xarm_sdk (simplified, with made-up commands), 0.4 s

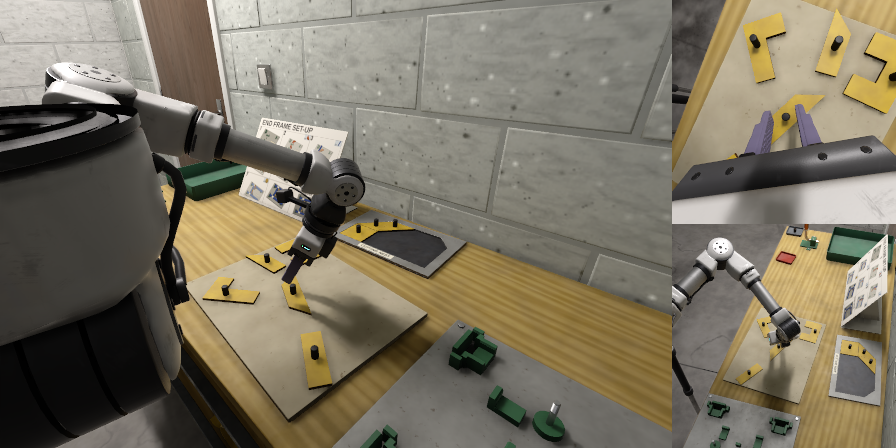R 586 277 70, -27 41 -87, 83 55 0, 32. Base. Camera 251 -205 472, 61 64 -46, 71 -70 -3
arm.set_servo_cartesian([585.6, 277.5, 69.8, -179.9, -29.6, 123.4])
arm.set_gripper_position(244)
base.move(0.0, 0.0, 0.0)

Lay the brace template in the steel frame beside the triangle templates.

arm.set_servo_cartesian([584.7, 276.3, 59.0, -179.9, -29.6, 123.3])
